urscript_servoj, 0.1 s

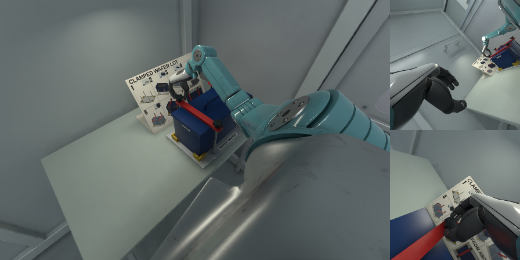R joints 30 41 13 74 51 -79 -33, 517 -515 948, 0 0 -100, 97 23 0, 32, tips 15 22 124, 21 69 126, 4 70 125. L joints -27 23 44 132 108 -72 -56, 297 290 1036, 40 -51 -76, -52 56 -64, 40, tips 15 -20 124, 22 -74 125, 4 -74 125. Torso joints 361. Base. Head -54 49. Camera 97 -63 1415, 39 -53 -75, -81 -59 0
servoj([0.5316, 0.7105, 0.2308, 1.2935, 0.8933, -1.3826, -0.5796]) # right
rq_move(170) # right
set_thumb([0.015, 0.022, 0.124]) # right
set_index([0.021, 0.069, 0.126]) # right
set_middle([0.004, 0.070, 0.125]) # right
servoj([-0.4741, 0.4045, 0.7726, 2.3115, 1.8839, -1.2514, -0.9776]) # left
rq_move(149) # left
set_thumb([0.015, -0.020, 0.124]) # left
set_index([0.022, -0.074, 0.125]) # left
set_middle([0.004, -0.074, 0.125]) # left
set_torso([0.361])
set_base([0.000, 0.000, 0.0000])
set_head([-0.9364, 0.8478])

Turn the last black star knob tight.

rq_move(221) # right
set_thumb([0.018, 0.053, 0.114]) # right
set_index([0.020, 0.047, 0.119]) # right
set_middle([0.004, 0.059, 0.122]) # right
set_thumb([0.015, -0.019, 0.124]) # left
set_index([0.021, -0.074, 0.125]) # left
set_middle([0.004, -0.075, 0.125]) # left
set_base([0.000, 0.000, -0.0002])
